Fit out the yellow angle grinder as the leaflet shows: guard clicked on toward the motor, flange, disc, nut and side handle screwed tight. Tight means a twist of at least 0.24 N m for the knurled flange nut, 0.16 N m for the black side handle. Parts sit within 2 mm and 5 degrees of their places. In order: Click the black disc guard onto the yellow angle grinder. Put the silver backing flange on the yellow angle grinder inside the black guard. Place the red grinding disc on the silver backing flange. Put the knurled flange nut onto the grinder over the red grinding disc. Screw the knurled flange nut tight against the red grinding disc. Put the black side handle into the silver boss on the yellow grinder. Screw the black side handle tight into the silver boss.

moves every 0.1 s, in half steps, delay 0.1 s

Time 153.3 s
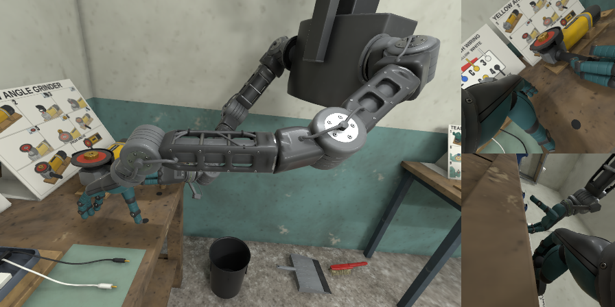C524 R438593390401512500492440420018t514529625i524560625m508563625r490542556e511562490 L440594352500600500598500478096t515512623i521394624m504394625r487393622e552535352

R501506507425512499500e535468385
R500504508452510498500t508539481i497483493r499501500
hold
hold
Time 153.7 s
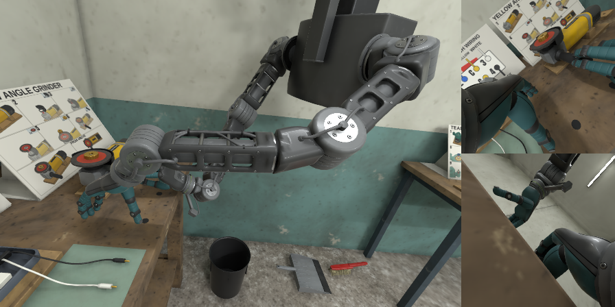C524 R438592390401510499491408461018t513528625i524559625m508563625r490542556e517557469 L440594352500600500598500478096t515512623i521394624m504394625r487393622e552535352

hold
hold
Rt504525491i497490496m498488495
R500504508507504496500t501505499i499498499m500498499
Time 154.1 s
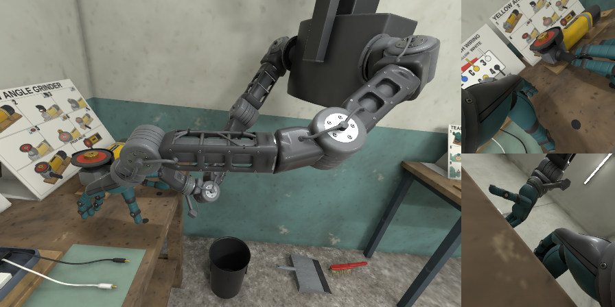C524 R438592390401510500490408463018t515528625i525559625m508563625r489543556e518556467 L440594352500600500598500478096t515512623i521394624m504394625r487393622e552535352

R498506507528500495500t500498500i500502500m500502500e467512555
R498506507554496496500t500496499i500503500m501504500
R497504506582492497500t499493499i500507500m500508500r500499502
R497502503599490498500i500509500m499509501r500499505
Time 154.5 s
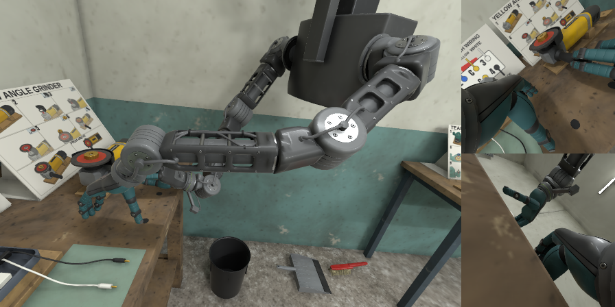C524 R438593391401512501490419442025t515525624i526564625m508567625r489543556e513558477 L440594352500600500598500478096t515512623i521394624m504394625r487393622e552535352

R499502501603488500500t500497500i499508499m499508500r501497506
R501500499598488499500t500501500i498504500m499500500r501498506e459484568
R501498499592488499500i498500500m499497500r500499505
R502496496589488499500
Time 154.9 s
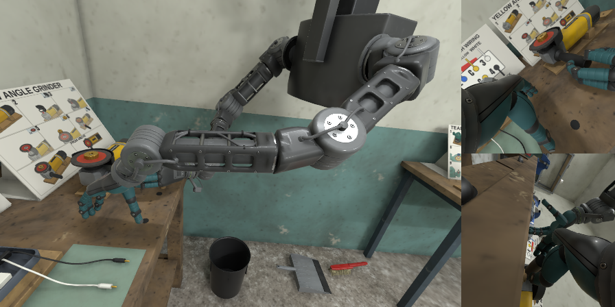C524 R438593391401512502495475403036t515522624i524573625m507573625r490540563e503558495 L440594353500600500598500478096t515512623i521394624m504394625r487393622e552535352

R500498497589488499500r500500502e460462504
R500500497595488499500
R500500500599488498500
R500500503606488497500
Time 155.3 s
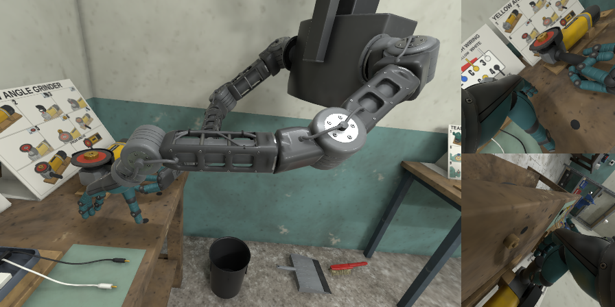C524 R438593391401511502502538408034t515522624i524571625m507571625r490540566e495550497 L440594352500600500598500478096t515512623i521394624m504394625r487393622e552535352

R501500501612488497500
R500500500615488497500
R500500500615488497500
R501498501603490497500
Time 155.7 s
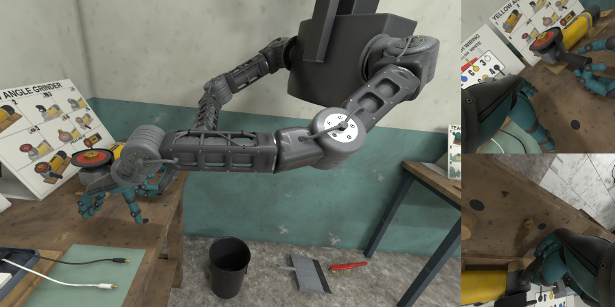C524 R438593391401511501510592461034t515522624i524571625m506571625r490540566e490539484 L440594352500600500598500478096t515512623i521394624m504394625r487393622e552535352

R501498501588492498500
R500498503558496498500
R499498501528498498500
hold
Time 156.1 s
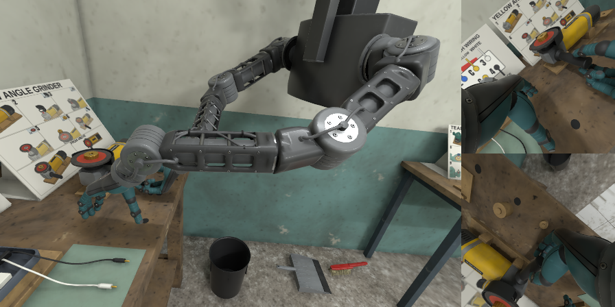C524 R438592391401512501512598513034t515522624i524571625m507571625r490540566e495533466 L440594352500600500598500478096t515512623i521394624m504394625r487393622e552535352

hold
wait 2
Rm500499500
R501502499t500504500i500496500m500495500
R501502499499500501500
